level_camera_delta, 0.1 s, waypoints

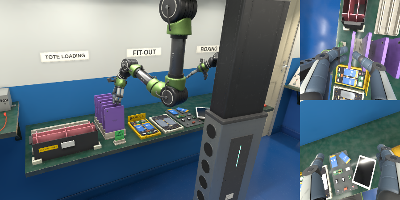R 367 424 1562, -21 76 62, 97 6 25, 126, tips 0 -75 146, 12 74 147, -12 74 147. L -191 482 1174, -23 93 -30, -51 15 85, 11, tips 0 15 145, 12 -13 147, -12 -13 147. Base. Camera 1542, 1 37 93, 100 -3 0

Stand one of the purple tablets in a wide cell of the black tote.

R498500500500499500500 L498502500500500500499t500498500i500501499m500500500 B500501500
